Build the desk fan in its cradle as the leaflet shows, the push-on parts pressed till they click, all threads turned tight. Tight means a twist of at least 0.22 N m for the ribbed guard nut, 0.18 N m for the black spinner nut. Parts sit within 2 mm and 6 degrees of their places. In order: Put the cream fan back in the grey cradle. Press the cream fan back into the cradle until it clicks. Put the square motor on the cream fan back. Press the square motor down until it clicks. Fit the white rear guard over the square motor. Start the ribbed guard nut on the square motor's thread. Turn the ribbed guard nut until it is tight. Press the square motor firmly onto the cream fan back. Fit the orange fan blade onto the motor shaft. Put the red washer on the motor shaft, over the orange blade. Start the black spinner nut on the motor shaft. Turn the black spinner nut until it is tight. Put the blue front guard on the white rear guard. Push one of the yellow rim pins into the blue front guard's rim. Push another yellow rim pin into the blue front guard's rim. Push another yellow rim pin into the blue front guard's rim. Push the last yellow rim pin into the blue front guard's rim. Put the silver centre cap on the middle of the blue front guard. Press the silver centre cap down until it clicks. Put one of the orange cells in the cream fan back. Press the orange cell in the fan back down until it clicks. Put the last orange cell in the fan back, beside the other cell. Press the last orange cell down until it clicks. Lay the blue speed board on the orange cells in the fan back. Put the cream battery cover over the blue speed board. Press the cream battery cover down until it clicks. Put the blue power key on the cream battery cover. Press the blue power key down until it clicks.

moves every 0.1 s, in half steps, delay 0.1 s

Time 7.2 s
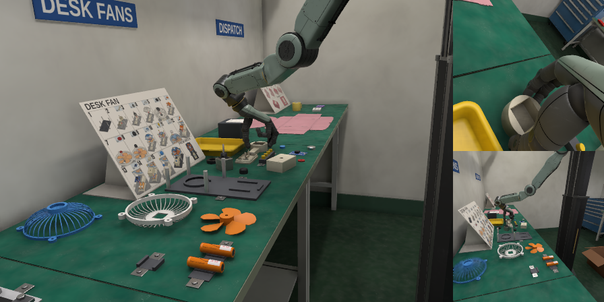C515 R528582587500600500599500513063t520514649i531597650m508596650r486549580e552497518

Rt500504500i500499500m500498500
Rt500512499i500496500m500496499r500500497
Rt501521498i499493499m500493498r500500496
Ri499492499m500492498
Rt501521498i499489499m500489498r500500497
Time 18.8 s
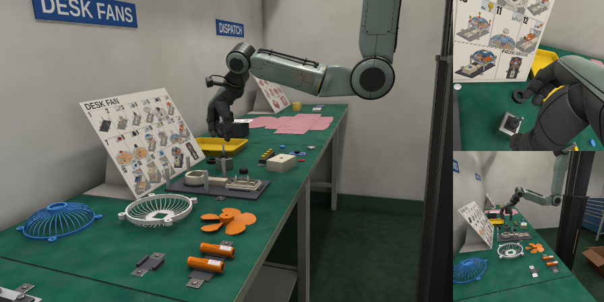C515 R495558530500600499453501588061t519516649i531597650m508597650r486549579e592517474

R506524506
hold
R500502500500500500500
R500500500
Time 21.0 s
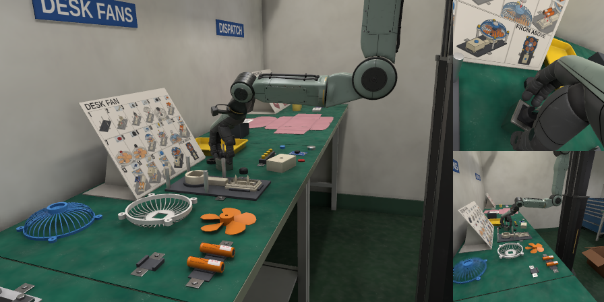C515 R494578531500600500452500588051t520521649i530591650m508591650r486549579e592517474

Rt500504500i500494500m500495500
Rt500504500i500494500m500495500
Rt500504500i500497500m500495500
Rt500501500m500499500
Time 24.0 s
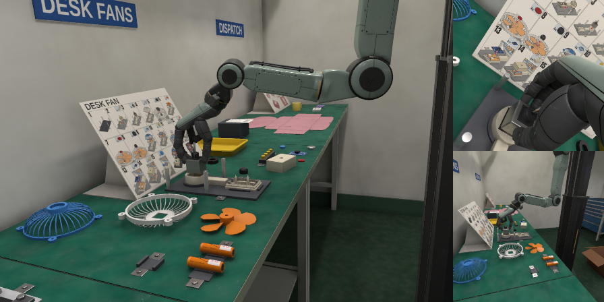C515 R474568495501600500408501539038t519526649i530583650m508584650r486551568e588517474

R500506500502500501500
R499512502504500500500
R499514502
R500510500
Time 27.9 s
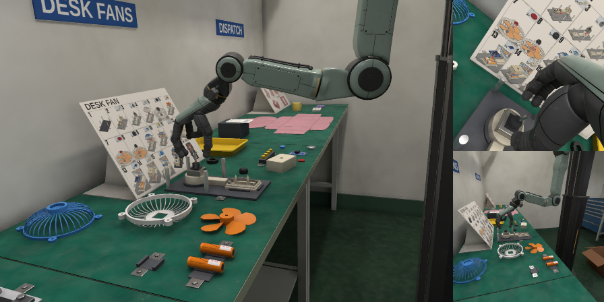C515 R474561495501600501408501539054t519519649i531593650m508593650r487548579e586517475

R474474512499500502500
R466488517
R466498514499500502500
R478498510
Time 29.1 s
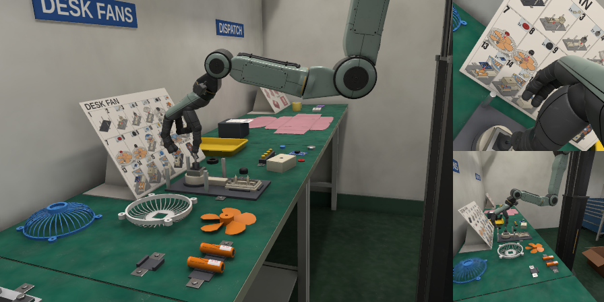C515 R466561499500600500408500539054t519520648i531593650m508593650r487548579e579516476

R503526499
R502528501t501500501
hold
hold
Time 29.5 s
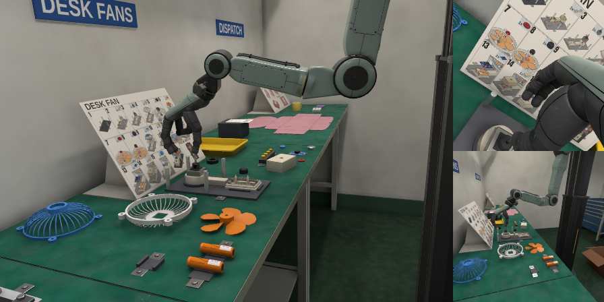C515 R466561499501600499408501539054t519519648i531593650m508593650r487548579e578516476

R502506501t502500501
R503488499
R500474500
R502466501
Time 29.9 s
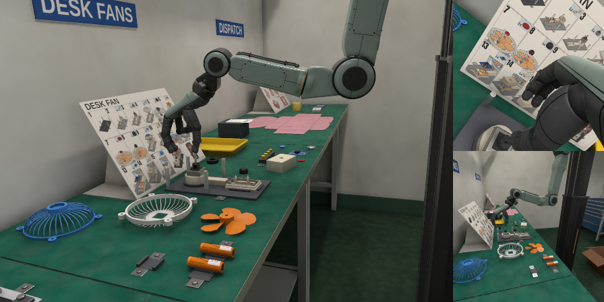C515 R466557499500600500408500539054t520519649i531593650m508593650r487548579e579516476

R503476499t499500500
R500492500
hold
hold
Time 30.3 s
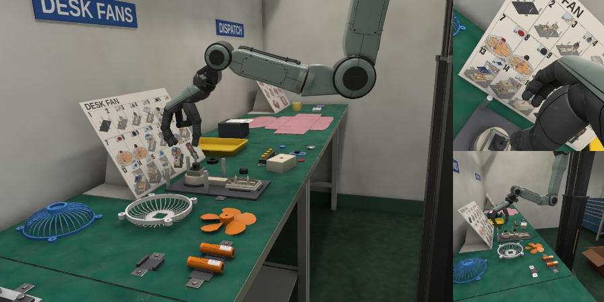C515 R466556499500600500408500539054t520519649i531593650m508593650r487548579e579516476

R500500500
hold
hold
hold
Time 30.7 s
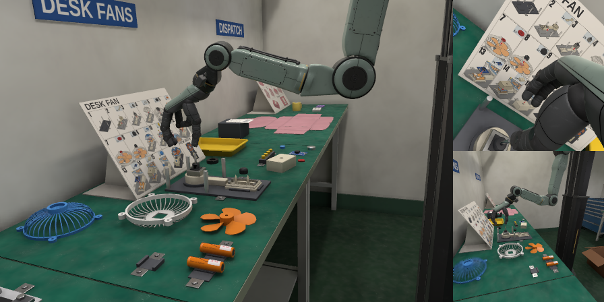C515 R466555499500600500408500539054t520519649i531593650m508593650r487548579e579516476

R500500500
hold
hold
Rt500498500i500503499m500501500
Rt500484501i500520497m500511499r500500507
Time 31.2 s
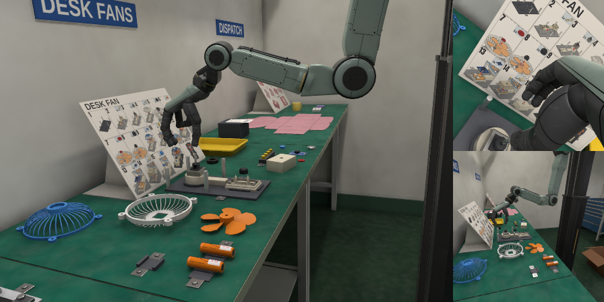C515 R466555499500600500408500539055t520519649i531594650m508593650r487548579e579516476

Rt500461495i499536492m499533494r498511531
Rt500448483i497552480m498550484r496554553
Rt499457480i496537483m497546481r494598536
Rt497475482i498522486m498526486r499587510
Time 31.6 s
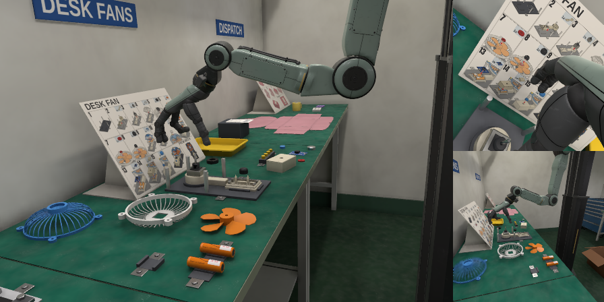C515 R466555499500600500408500539115t519462633i527648632m506647633r481623636e579516476

Rt500491491i499509493m499513491r502549490
Rt501496495i500505496r503518491
Rr501509495
R499492490t501504502i500497504m500496505r500500503
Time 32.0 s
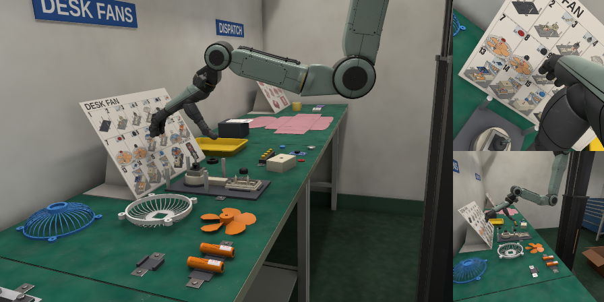C515 R466555499500600500408500539115t519456626i527655626m505655627r484654624e579516476

R497476475500502500500t500505504i500495505m500495505r500497504
R491478453t500505504i500494505m500495505r500495505
R486498426500504500500t500501501i500498501m500499500
R484518411500506500500t500504502i500496502m500497501
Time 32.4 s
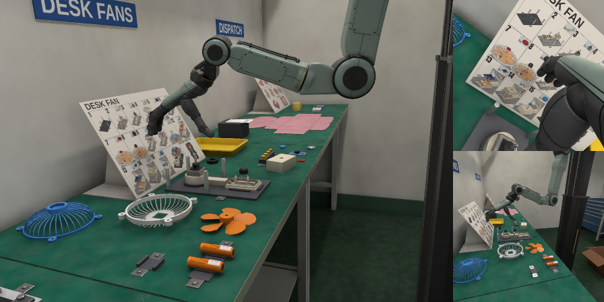C515 R464553486500600500409500542115t520461630i527649632m505650632r484650629e577516475

R483522405500504500500t500501500i500499501m500499501
R483520408498504499500t500502501m500500501
R483520408498504499500t500506504i500498502m500498501
R482520407500504500500t500501501i501500500m500499500
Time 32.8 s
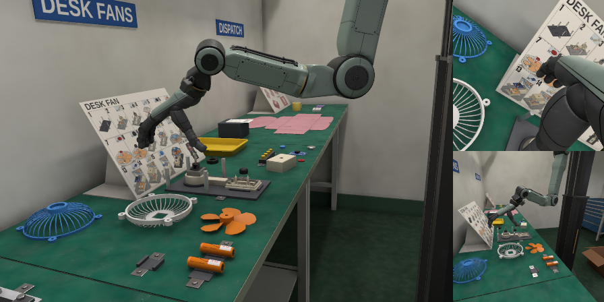C515 R460558465500600501411500545115t520466633i527647634m505648634r484650629e573515471

R483520408499506502500t500499501i500501500
R485522409m500501500
R485528413498504499500
R487532433
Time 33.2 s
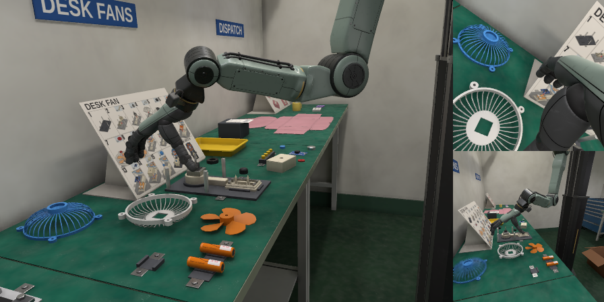C515 R457563446500600500412500548115t520464633i527649633m505649633r484650629e567513465

R492538463
R498534487
R501516498
R502502501499500502500
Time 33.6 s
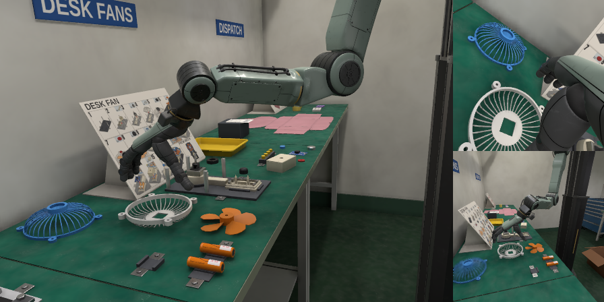C515 R456569443501600500412500548115t520464633i527649633m505649633r484650629e565512463

hold
hold
R498524499
R500548500500502500500
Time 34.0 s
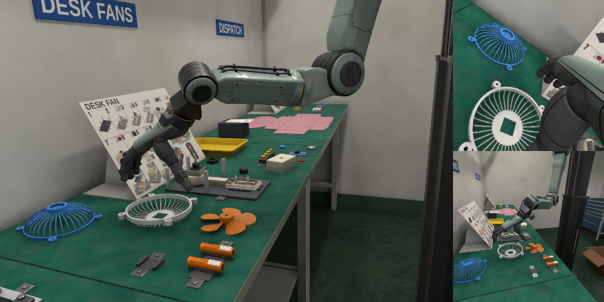C515 R456573443500600500413500549115t520464633i527649633m505649633r484650629e565512463

R500556500
R500552500
R500542500
R500530500
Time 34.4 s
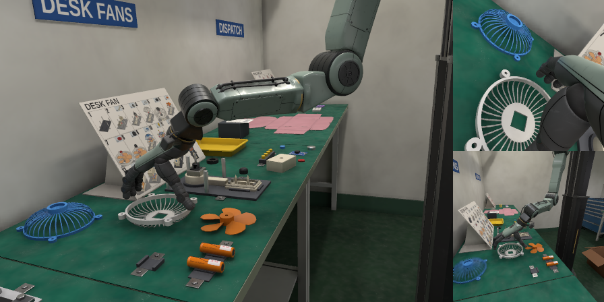C515 R456582443500600500413500549115t520464633i527649633m505649633r484650629e564512462

R502514501
hold
hold
R500500500t500503503i500495504m500497503r500496503
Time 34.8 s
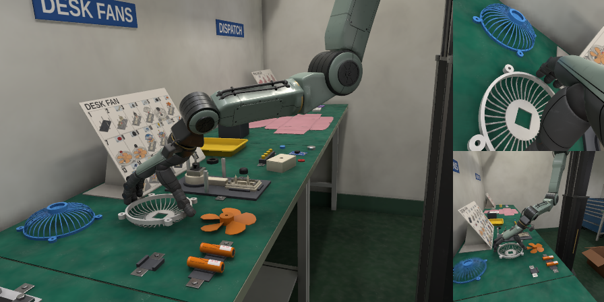C515 R456584443500600500413500549115t520464633i527648633m505649634r484649629e564512462

Rt500505504i500494505m500495504r500495505
Ri500494505m500495504r500495504
Rt500502501i500494504m500495504r500495504
Rt500497498i500499501m500495504r500494504
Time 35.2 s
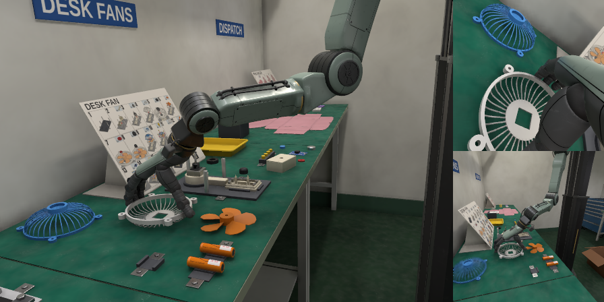C515 R456584443500600500413500549115t520467636i527643638m505643638r484643634e564512462

Rm500495504r500495504
Rt500501501i500496502m500499500r500495504
Rt500510506i500491504m500498500
Rt500518509i500487505m500495500
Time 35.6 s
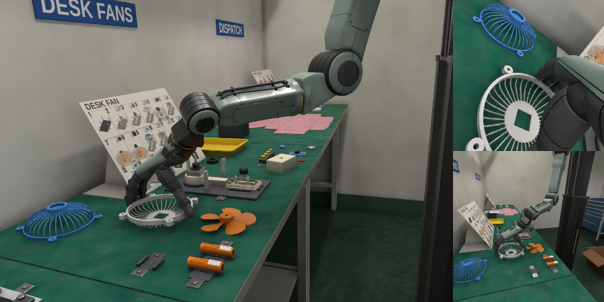C515 R456584443500600500413500549115t520467636i527640640m505640640r484637639e564512462

Rt500519509i500487505m500493501
Rt500518508i500485506m500491503r500499500
Rt500519507i499484506r500497502
Rt500519507m500491503
Rm500490503
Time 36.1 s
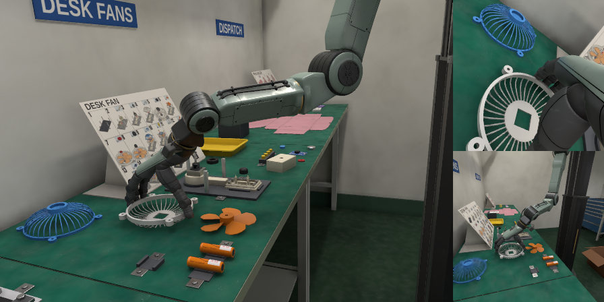C515 R456584443500600500413500549115t520471639i527640640m505640641r484635641e564512462

Rt499517506i499482507r500495502
R500492500
R498478499
R501458503t497515506m500488503r501497501
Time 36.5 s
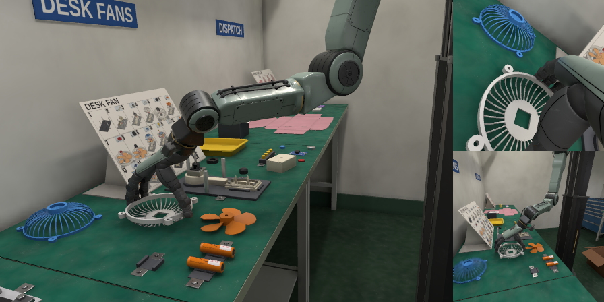C515 R456582443500600500413500549115t522472639i527641640m505640641r484635641e564512462

R503440511
R509430527
R516430550
R524444568t497515505
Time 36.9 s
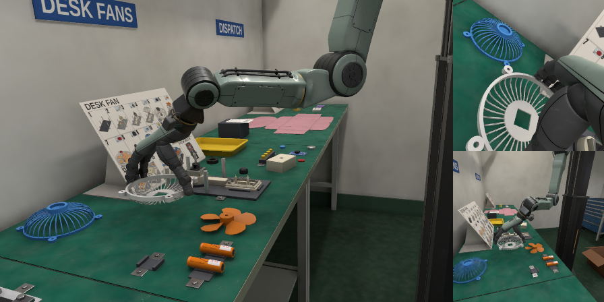C515 R459566451499600500413500549115t520471639i527640640m505640641r484635641e569514465

R529460583
R532472590
R531476591501502498500
R532476590t496513505i500481507m501488503
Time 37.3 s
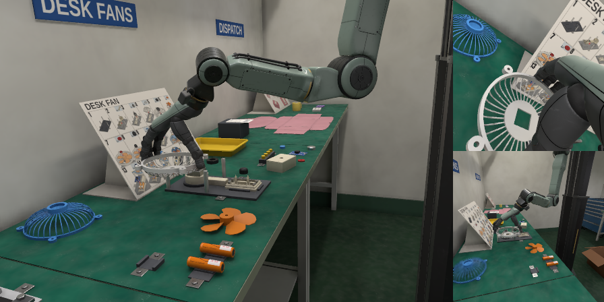C515 R466559470500600500413500550115t520471639i527641640m505640641r484635641e577516471

R532476590
R532478590
R531480591500502500500
R526498577
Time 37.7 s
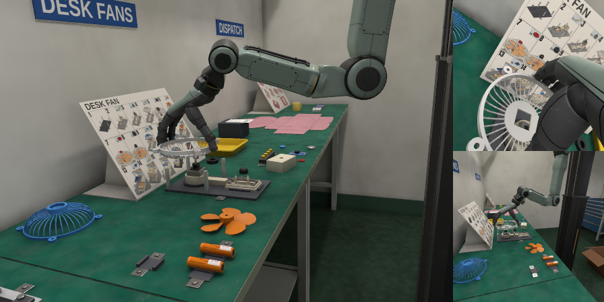C515 R472555488500600499413500550115t519471639i528640640m506640641r484635641e584517474

R518530548t498512504i498482506
R507548523
R503550507
R502536501
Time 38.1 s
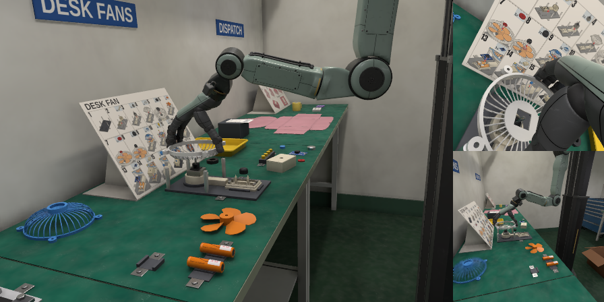C515 R474565495500600499413501550115t520471639i527640640m505640641r484635641e588517474

R500516500
R500502500
hold
hold
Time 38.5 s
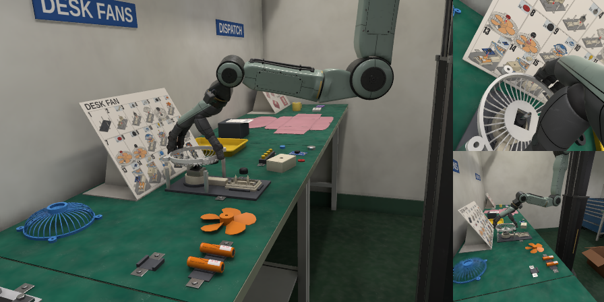C515 R474566495500600499414500550115t520471639i527640640m505640641r484635641e588517474

Rt497511503i499481506m501487503r501496501
hold
R497500501
Ri499480507r501495501
hold
